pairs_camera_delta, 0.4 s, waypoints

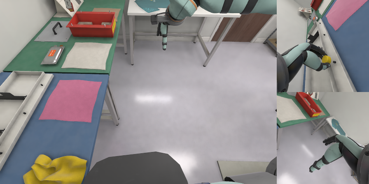R 95 -211 494, -1 57 82, -10 -81 57, 81, tips 13 -10 103, 18 89 104, 3 89 105. L -561 219 455, -16 59 79, 24 80 -55, 20, tips 13 -23 104, 20 -55 106, 5 -55 105. Base. Camera 577, 1 -57 -82

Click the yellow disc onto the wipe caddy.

R: position x=+0 y=+0 z=+0 | L: position x=+2 y=+17 z=+19 rotation rx=+0.0 ry=+0.0 rz=+0.0 grip=-15 thumb thumb_x=+2 thumb_y=-18 thumb_z=-6 index index_x=-2 index_y=+10 index_z=-3 middle middle_x=+0 middle_y=+7 middle_z=-3 | base forward=+0 left=+0 turn_left=+0.0
